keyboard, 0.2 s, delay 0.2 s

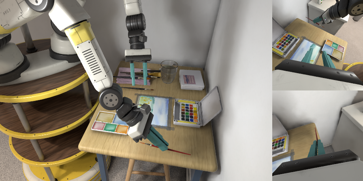R 98 598 454, 68 71 -20, -28 0 -96, 5. L 15 514 722, 6 79 -61, -100 0 -9, 40. Camera 665, 0 61 79, 100 0 0

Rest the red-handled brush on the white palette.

R> a10 w5 x5
